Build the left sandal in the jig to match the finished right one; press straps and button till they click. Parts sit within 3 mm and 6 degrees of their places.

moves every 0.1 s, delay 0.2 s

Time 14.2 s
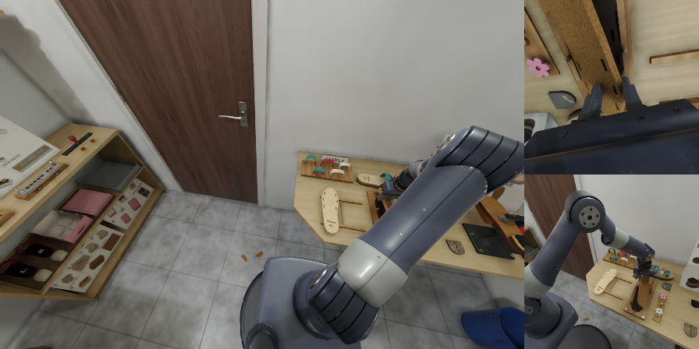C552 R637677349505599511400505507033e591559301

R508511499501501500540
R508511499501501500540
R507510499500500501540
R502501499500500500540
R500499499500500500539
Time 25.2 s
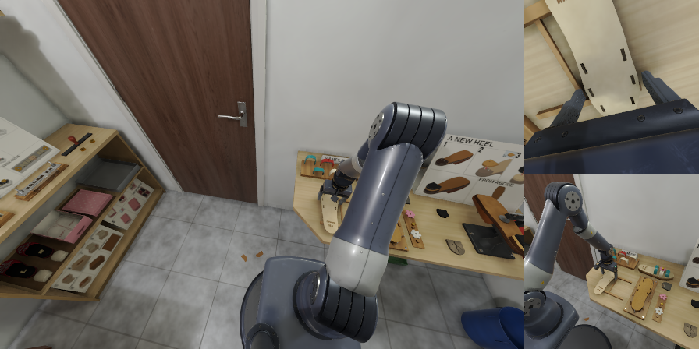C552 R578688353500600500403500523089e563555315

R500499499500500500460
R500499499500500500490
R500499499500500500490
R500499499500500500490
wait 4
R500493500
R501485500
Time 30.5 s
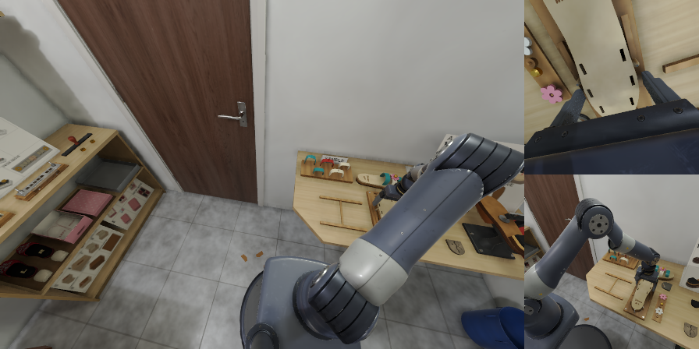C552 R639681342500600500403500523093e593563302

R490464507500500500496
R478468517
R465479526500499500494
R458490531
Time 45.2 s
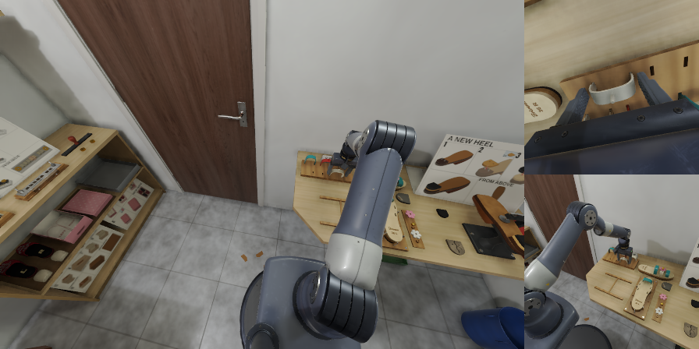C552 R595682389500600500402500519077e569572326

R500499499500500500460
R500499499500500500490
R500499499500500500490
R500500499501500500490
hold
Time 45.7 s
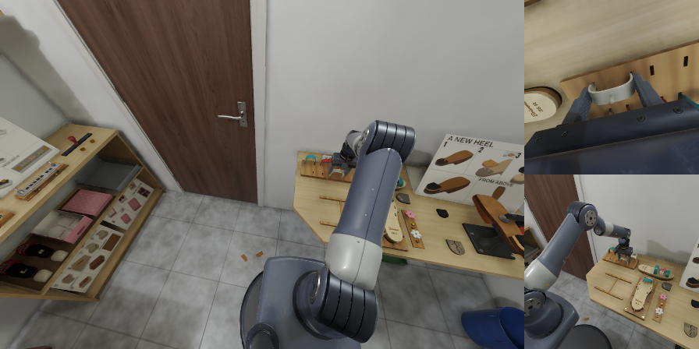C552 R595682389500600500402500519067e569573326

hold
hold
hold
R500493499
R500485499
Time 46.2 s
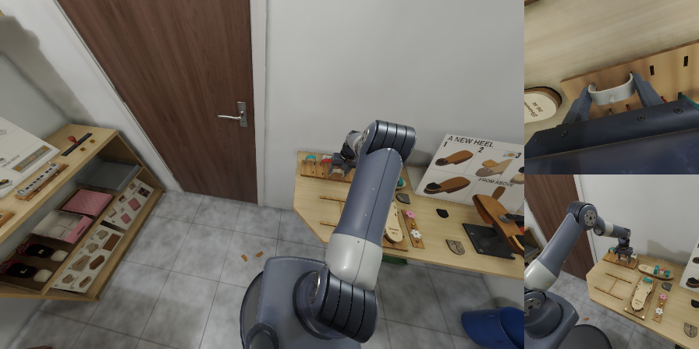C552 R595682389500600500402500519067e569572326

R500472499
R501461498
R506456492
R514459484499500500500
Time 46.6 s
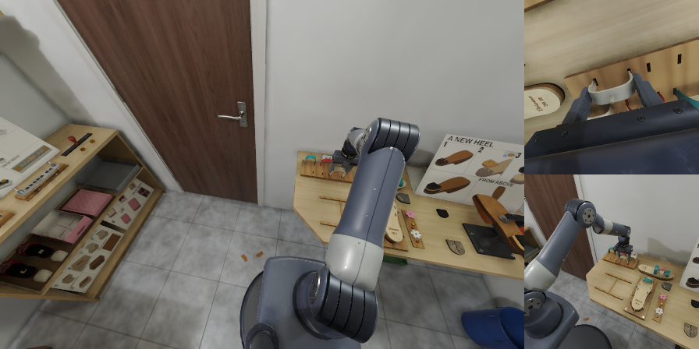C552 R595674389500600501402500519067e568566323

R524473473
R532488464
R535497461
R536498460
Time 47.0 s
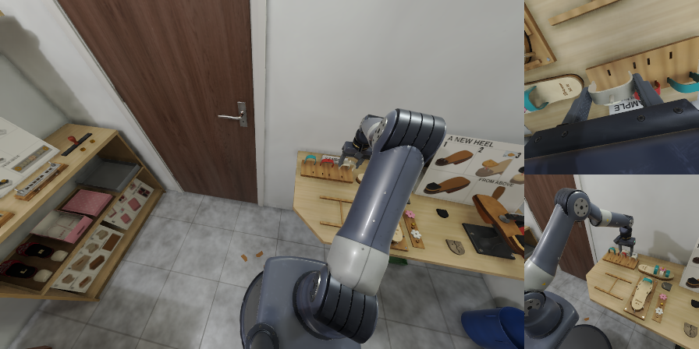C552 R603660380500600500402500519067e571557314

R536499460
R536499460
R536499460
R536499459
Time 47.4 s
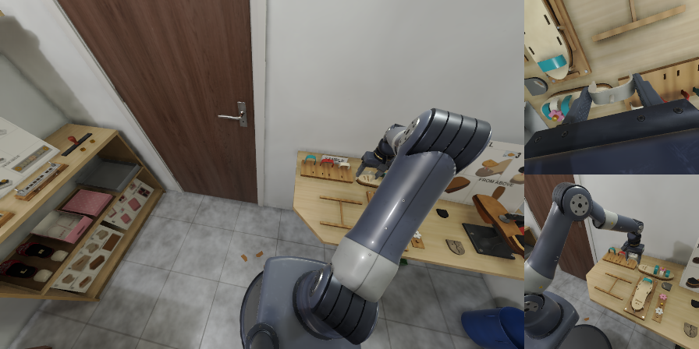C552 R618659363500600500402500519067e578553305

R534502461500501499500
R532506464
R522516475
R512524486
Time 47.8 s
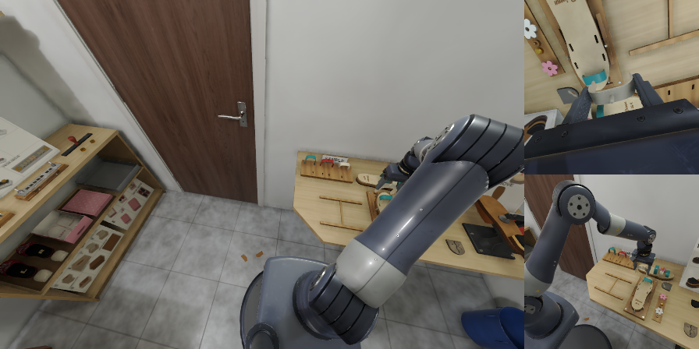C552 R634660346500600500402500519067e585552297

R505523495
R501516498500500500500
R499507499
R499502499
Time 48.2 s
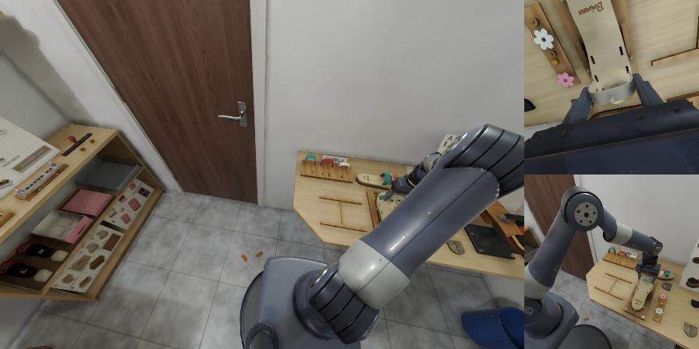C552 R639669341500600500402500519067e590556298

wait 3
R499499500
hold
R499499500
hold
hold
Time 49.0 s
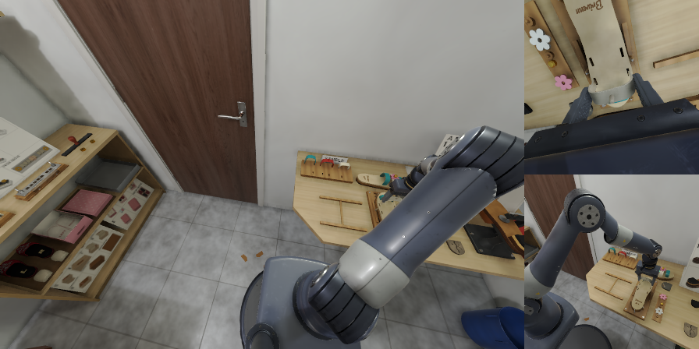C552 R639670341500600500402500519067e590557298

R500503500
R500507501
R500508501
R500507500
R500508499
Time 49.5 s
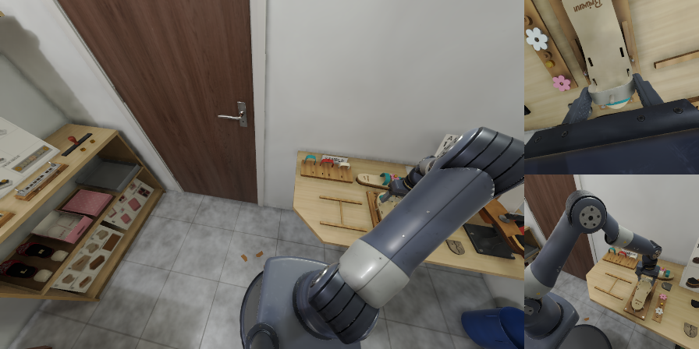C552 R639673341500600500402500519067e591558299

R499510499
R499511500
R500511500
R500510500500500500500
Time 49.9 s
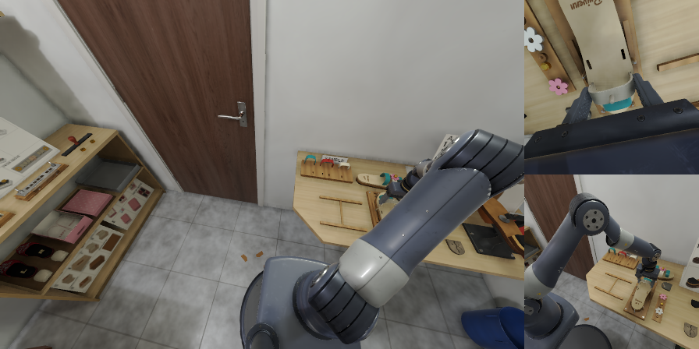C552 R639677341500600500402500519067e592560300

R500507500
R500509500
R500511500
hold
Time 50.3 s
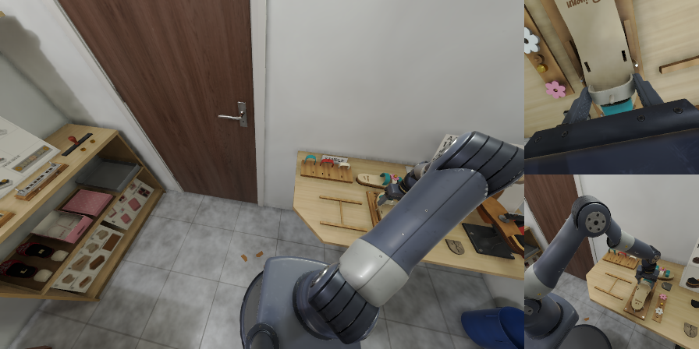C552 R639679342500600500402500519067e593562302

hold
R500507501
R500503501
R500499501
R500496501
hold
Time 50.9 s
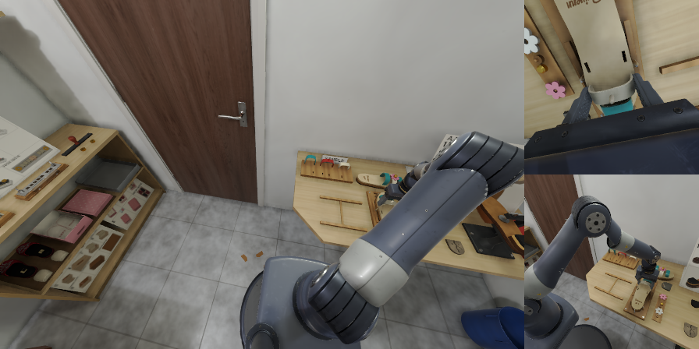C552 R639679341500600500402500519067e593561301

R500496501
hold
hold
R500500501
R500502501501500500512
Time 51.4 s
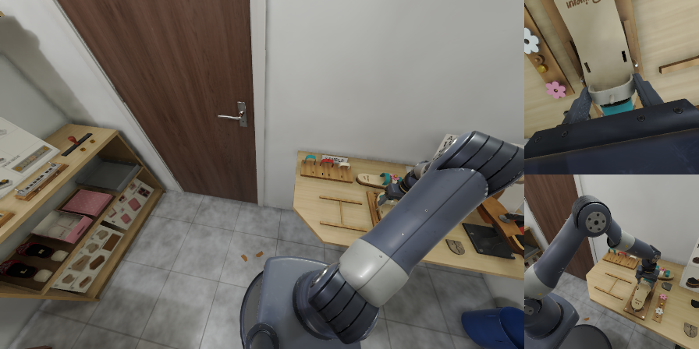C552 R639679341500600499402500519067e593561301

R500502501
hold
hold
hold
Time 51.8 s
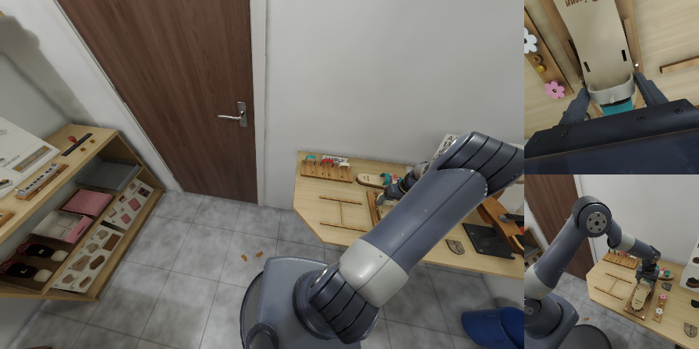C552 R639679341500600500402500519079e593562301

hold
R499493499
R499486500
R496474503
R491467507
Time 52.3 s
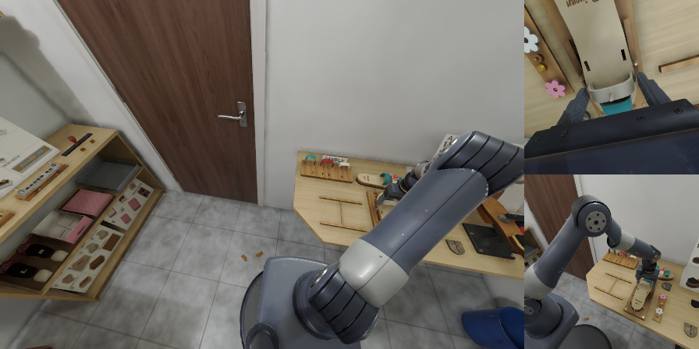C552 R639676341500600500402500519079e592560300

R480470517
R470480527500500500497
R463490534
R462497535
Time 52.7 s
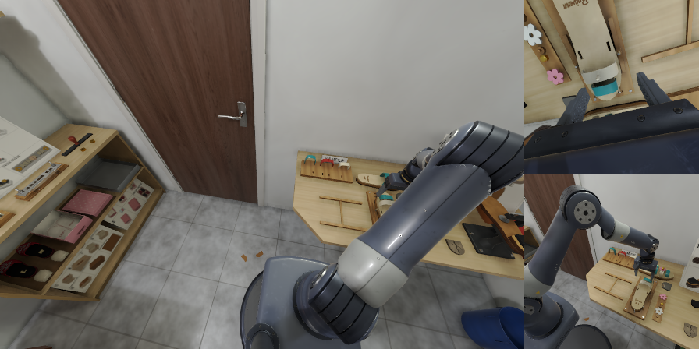C552 R631665349500600500402500519076e584554301

R462501535500499500500
R461502536
R461501535
R462500536501500500497
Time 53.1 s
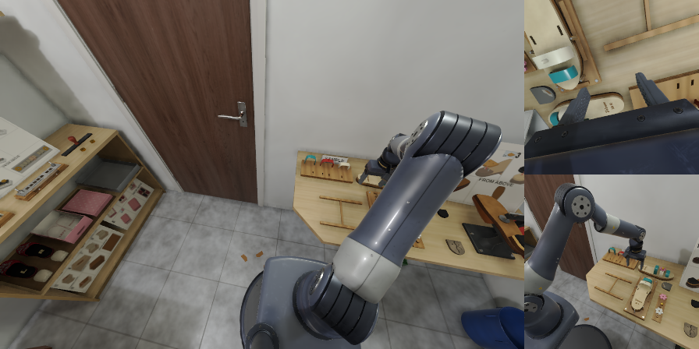C552 R614665364500600499402500519076e576555309

R463501535501500500497
R462501535
R461501535
R462501535
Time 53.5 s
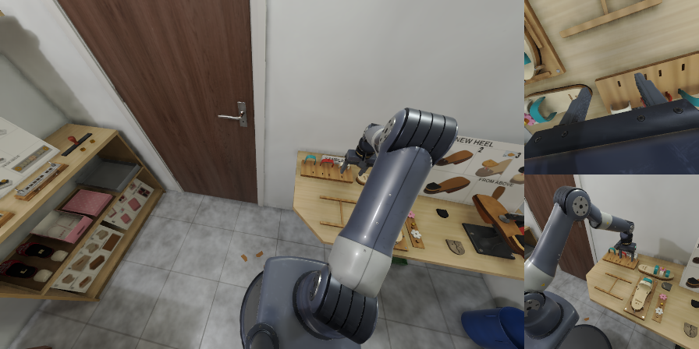C552 R598665380501600500402501519073e568559317

R462500536
R462500535500499500500
R462501535
R464502534500500500497
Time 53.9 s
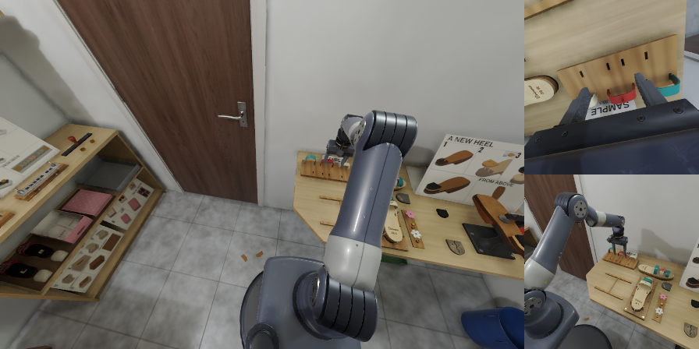C552 R581666396501600499402501518073e560566325

R466503531
R471505526
R483508515
R494511505
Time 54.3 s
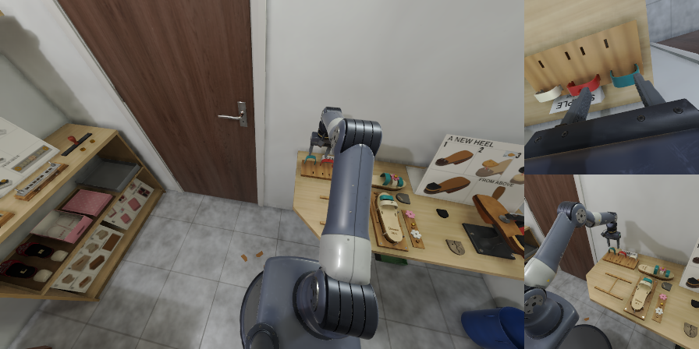C552 R566667410501600499402501518070e553577333

R500507501
hold
R500499499
hold
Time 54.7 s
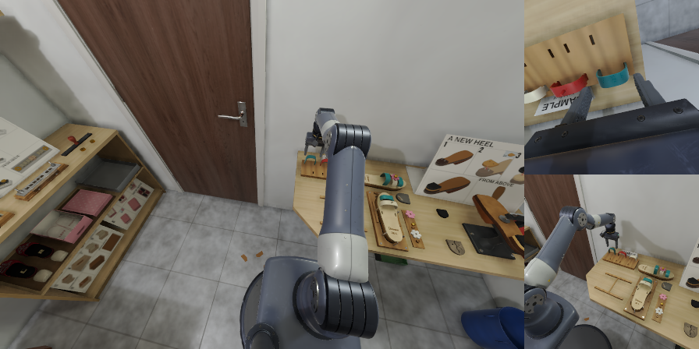C552 R565670412501600499402501518070e552580335

hold
hold
R501499499
R502499498
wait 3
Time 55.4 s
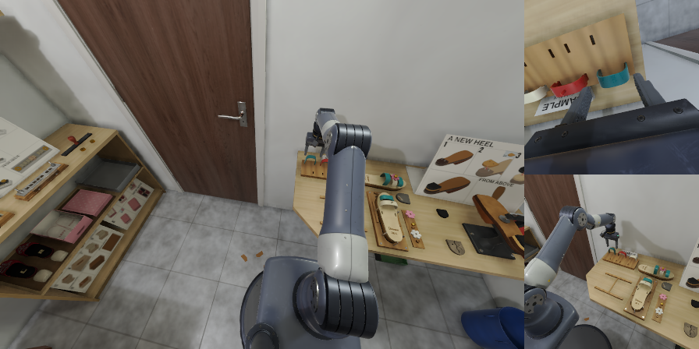C552 R565670412501600499402501518070e552579335

R499503499501500500500
R498508498
R498514497
R498517497500500501500
R499517498
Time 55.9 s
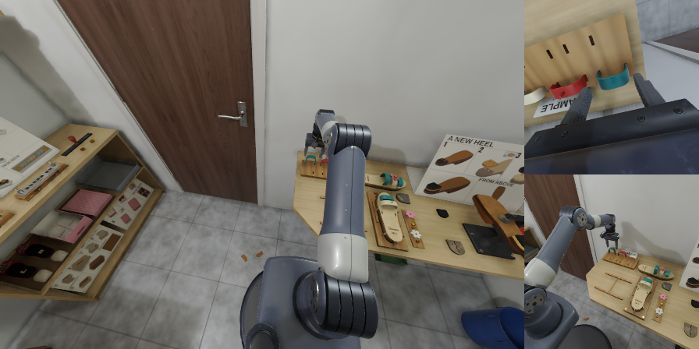C552 R564673411501600500402501518070e552580335

R500515499
R501512499
R500509499
R500505499
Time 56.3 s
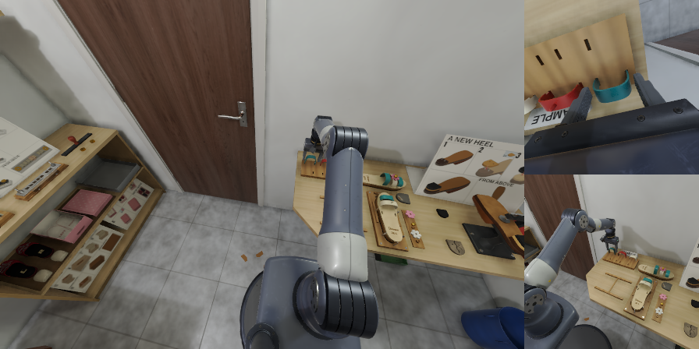C552 R564680411500600500402500518070e552584336

hold
hold
R501498499500500500460
R501499499500500500460
R500499499500500500460
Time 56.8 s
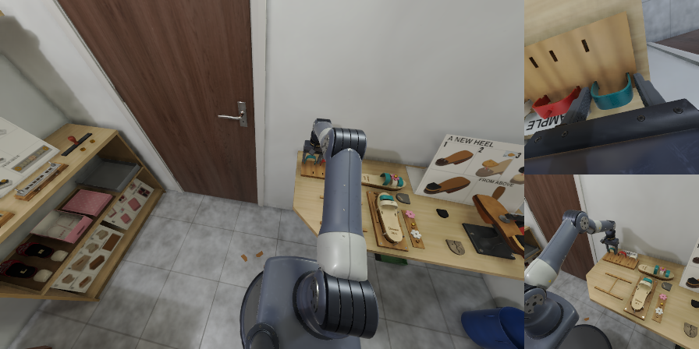C552 R564682411500600500402500518070e552584337

R500499499500500500460
R500499499501500500490
R500499499501500500490
R500499499500500500490
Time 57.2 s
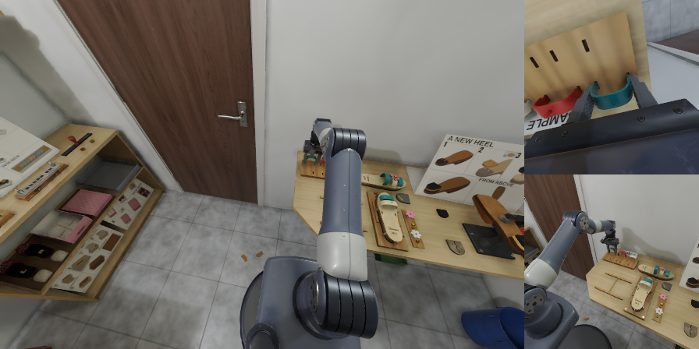C552 R564682411500600500402500518057e552584337

hold
hold
hold
hold
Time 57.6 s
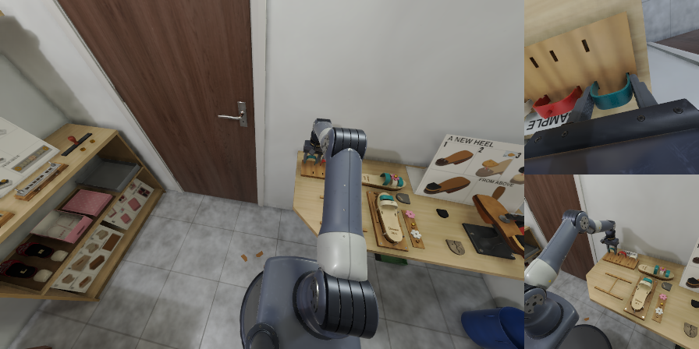C552 R564682411500600500402500518057e552584337

R500492499
R500484499
R500470499
R502459497
R509455490
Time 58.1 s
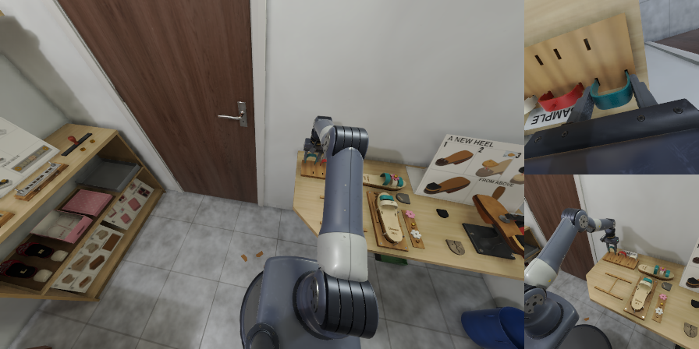C552 R564675411500600500402500518057e552580335

R518461480
R528476469
R535490461
R538497458
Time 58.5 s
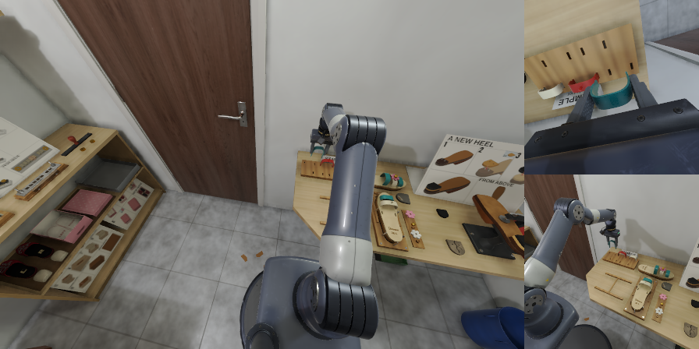C552 R571660403500600501402500518057e555567327

R539499457
R538499458
R537499459
R537499459
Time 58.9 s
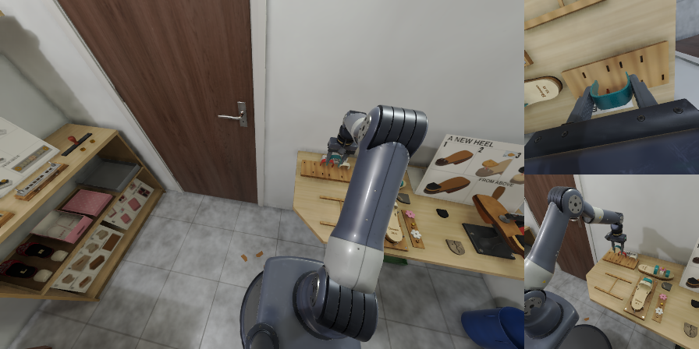C552 R588659385500600501402500518057e563557317

R538499457500501500500
R538499458
R537499459
R538499458
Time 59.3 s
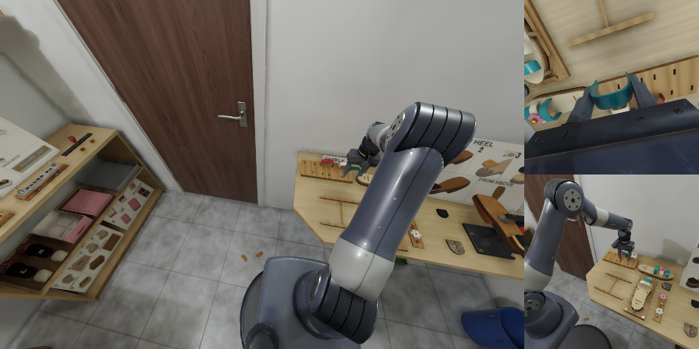C552 R604659368499600501402499519057e570551307

R538499458
R537499459
R538499458
R537501459
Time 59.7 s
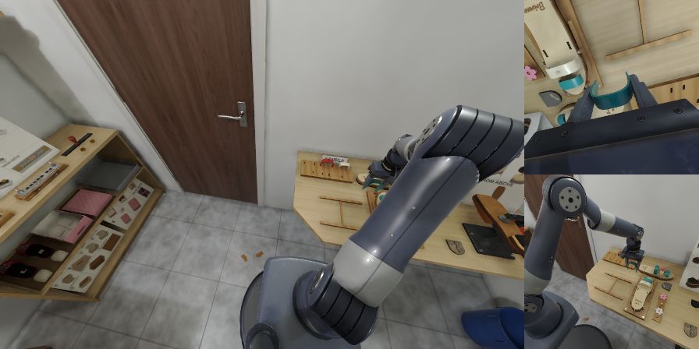C552 R621659349499600501402499519057e578548298

R533504463
R525514472
R515524483
R507524492
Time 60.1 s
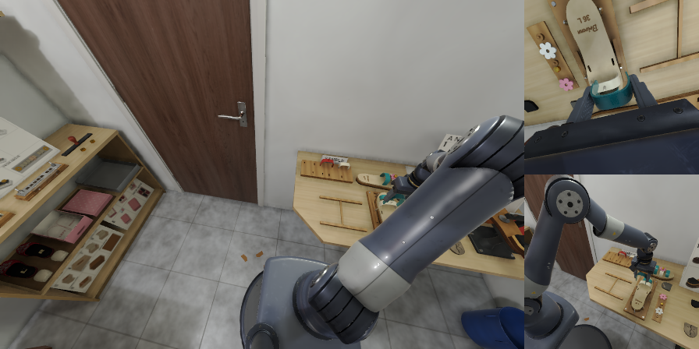C552 R635662334499600501402499519057e585549292

R501517497
R499508500
R499503500
hold
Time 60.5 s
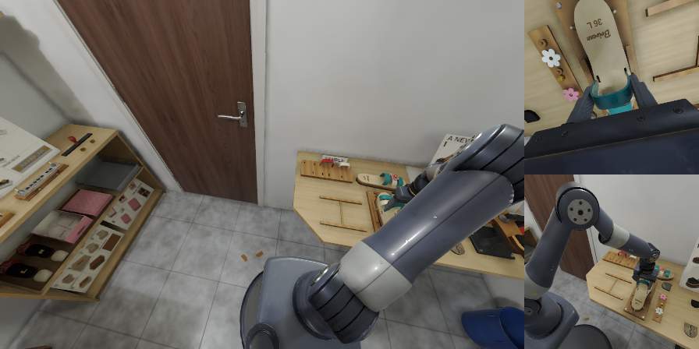C552 R636670332500600500402500519057e589552293

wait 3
R499499500
hold
R499499500
hold
hold
R500503499499501499500
R500507499
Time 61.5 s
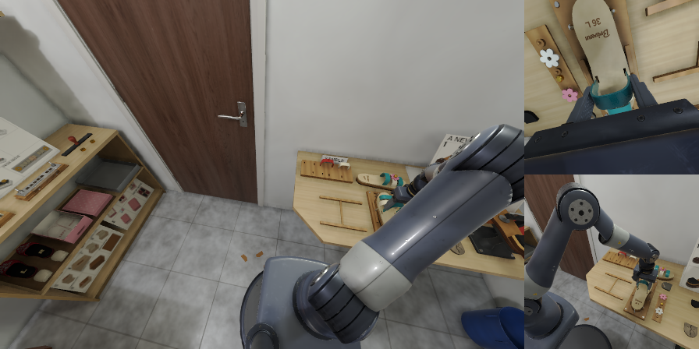C552 R636670332500600500402500519057e589552294

R499508500499501500500
R499507500
R500508499
R500510499
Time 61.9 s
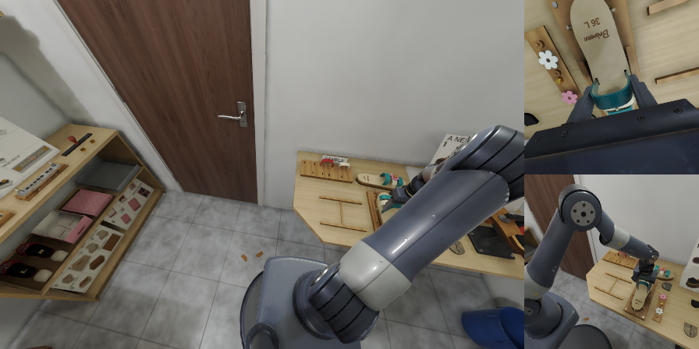C552 R636673332500600499402500520057e590554295

R500511500
R500511500
R499509499
R500507499
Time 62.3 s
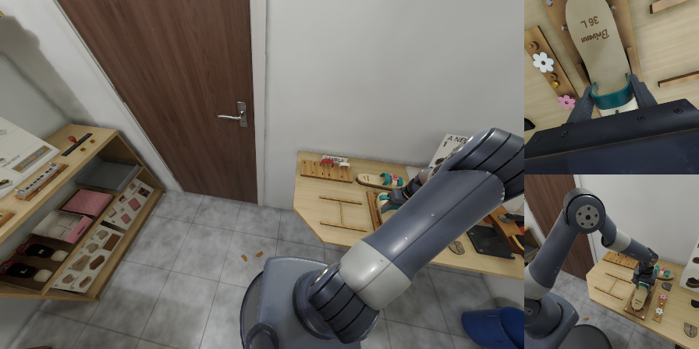C552 R636678332500600499402500520057e592557297

R500508500
R500510500
hold
hold
